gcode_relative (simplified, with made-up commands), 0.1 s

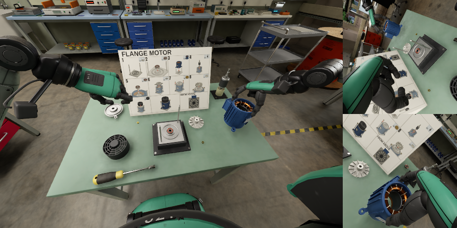R 420 -377 160, -1 0 -100, 97 25 -1, 85, tips 15 -2 125, 25 97 126, 5 98 126, -10 42 56, -22 42 51. L 441 111 219, 37 -3 -93, 9 100 0, 12, tips 17 -28 106, 18 -66 108, 7 -44 74, -10 -40 66, -21 -39 60. Base. Head -9 42. Camera 135 -15 494, 64 -12 -76, -16 -99 2

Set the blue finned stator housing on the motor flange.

T1 G91 G1 X0.1 Y0.2 Z7.9 A0.0 B0.0 C0.0 S70.0
